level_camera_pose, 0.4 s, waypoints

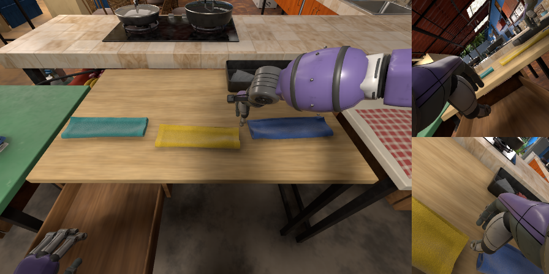R 123 433 470, 0 100 0, -4 0 100, 32, tips 15 23 125, 21 71 125, 4 70 125, -12 71 122. L -281 462 74, 3 78 62, -7 62 -78, 40, tips 15 -19 124, 21 -74 126, 4 -74 125, -13 -75 122. Base. Head 0 49. Camera 1307, 0 75 66, 100 0 0
R531608367500600500496500600032t500500500i500500500m500500500r500500500 L430615269503578562493562422040t500500500i500500500m500500500r500500500 B500500500 E500500

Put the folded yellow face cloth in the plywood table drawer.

R531608367500600500496500600033r500500501 L439609306510590542462542418040
